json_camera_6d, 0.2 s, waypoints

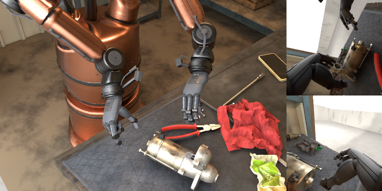R -41 111 838, 54 79 30, -52 59 -62, 45, tips 13 -1 103, 12 75 104, 5 37 63, -8 34 55. L 143 52 832, 19 93 32, 51 -38 77, 58, tips 12 -4 104, 18 -75 105, 3 -75 105, -10 -75 102. Camera 750, 0 -72 -69
{"right": {"position": [-0.041, 0.111, 0.838], "rotation": [0.661, -0.180, -0.728, -0.518, 0.592, -0.617], "gripper": 0.045, "thumb": [0.013, -0.001, 0.103], "index": [0.012, 0.075, 0.104], "middle": [0.005, 0.037, 0.063], "ring": [-0.008, 0.034, 0.055]}, "left": {"position": [0.143, 0.052, 0.832], "rotation": [-0.837, -0.017, 0.547, 0.512, -0.376, 0.772], "gripper": 0.058, "thumb": [0.012, -0.004, 0.104], "index": [0.018, -0.075, 0.105], "middle": [0.003, -0.075, 0.105], "ring": [-0.010, -0.075, 0.102]}}

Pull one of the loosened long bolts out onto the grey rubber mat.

{"right": {"position": [-0.038, 0.115, 0.841], "rotation": [0.661, -0.180, -0.728, -0.518, 0.592, -0.617], "gripper": 0.031, "thumb": [0.013, 0.011, 0.091], "index": [0.013, 0.068, 0.092], "middle": [0.005, 0.037, 0.063], "ring": [-0.008, 0.033, 0.056]}, "left": {"position": [0.142, 0.052, 0.832], "rotation": [-0.837, -0.017, 0.547, 0.512, -0.376, 0.772], "gripper": 0.059, "thumb": [0.012, -0.004, 0.104], "index": [0.018, -0.075, 0.105], "middle": [0.003, -0.074, 0.105], "ring": [-0.010, -0.075, 0.102]}}
